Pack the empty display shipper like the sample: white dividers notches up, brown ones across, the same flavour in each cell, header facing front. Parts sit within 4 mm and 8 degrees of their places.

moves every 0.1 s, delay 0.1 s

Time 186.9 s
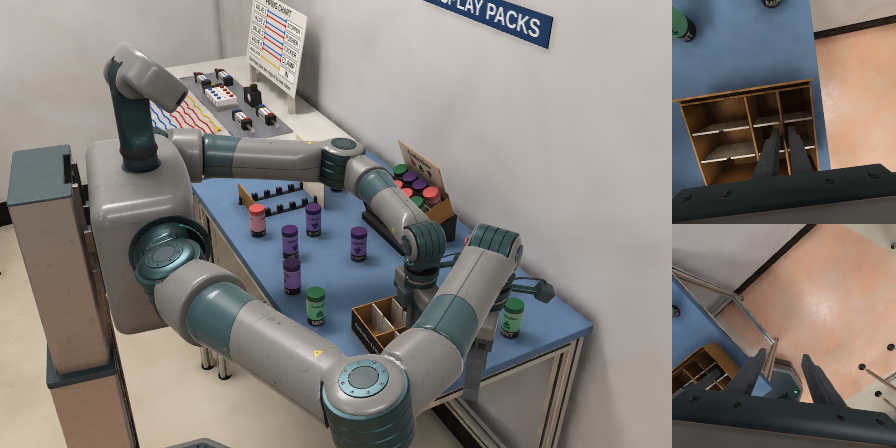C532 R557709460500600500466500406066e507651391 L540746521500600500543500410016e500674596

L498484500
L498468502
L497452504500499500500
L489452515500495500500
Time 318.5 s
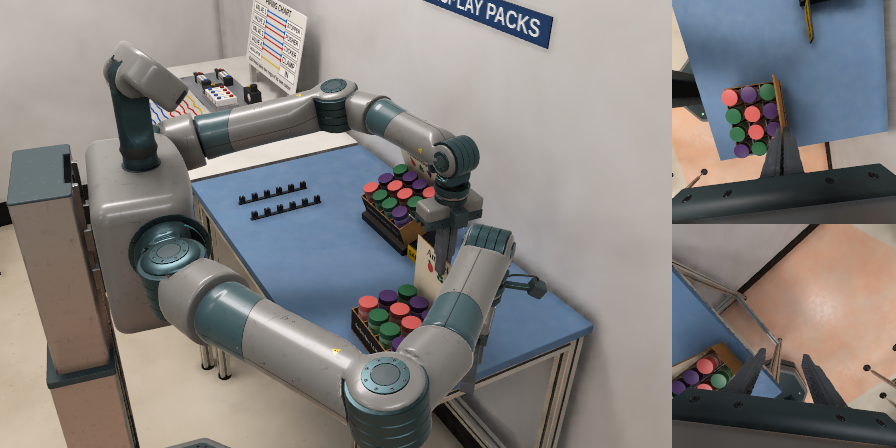C532 R558715469500600500466500406066e513655397 L554710540499600501590500543002e497642604

L497515502
L498520501
L498523501
L498523501
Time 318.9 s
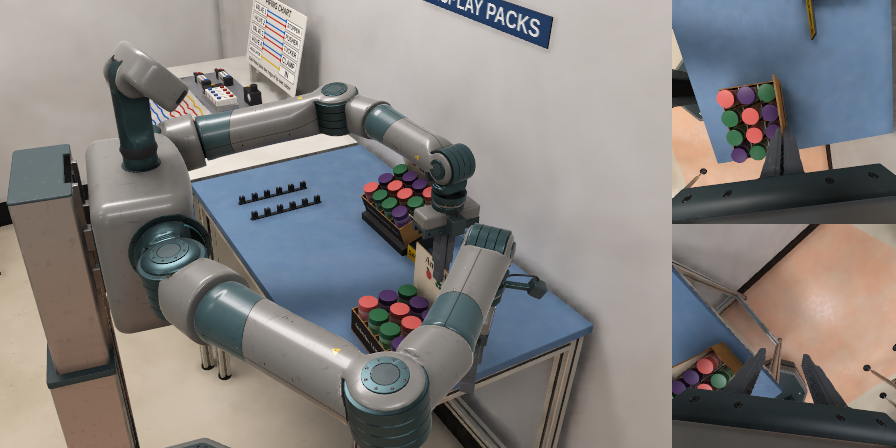C532 R558715469500600500466500406066e513655397 L553718541500600501591500542002e497645605

L498520501
L499514501
L498509500e500504499
hold
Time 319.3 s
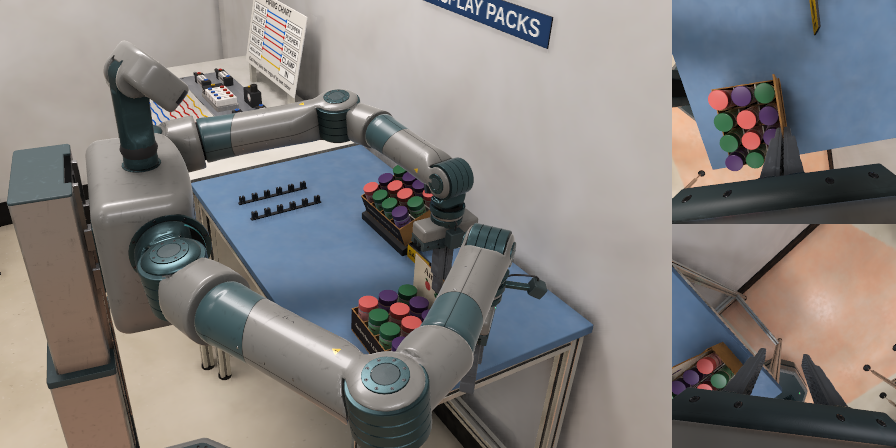C532 R558715469500600500466500406066e513655397 L553723541500600500591500542002e498649605

L498501500
hold
L499500501
hold
hold
